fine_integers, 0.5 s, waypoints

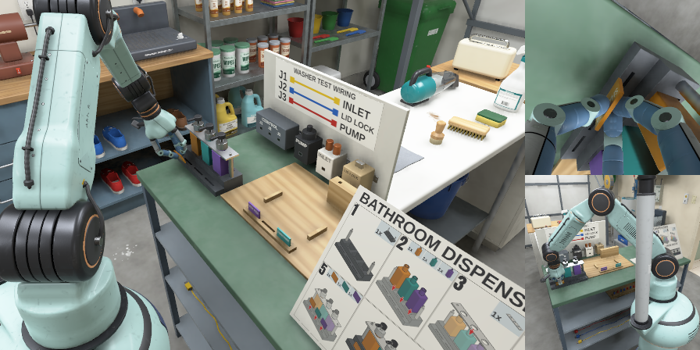R 470 313 63, 33 -18 -93, 91 -20 36, 2, tips 0 -12 146, 6 4 147, -7 5 146. Base. Camera -121 -491 679, 63 51 -59, 63 -78 1
47008,31320,6279,21857,17241,2095,226,0,-1183,14645,608,437,14675,-668,453,14611,0,0,0

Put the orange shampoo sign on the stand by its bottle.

48910,31158,5576,21851,17257,2197,0,0,-679,14437,226,137,14353,-174,142,14319,9,20,0
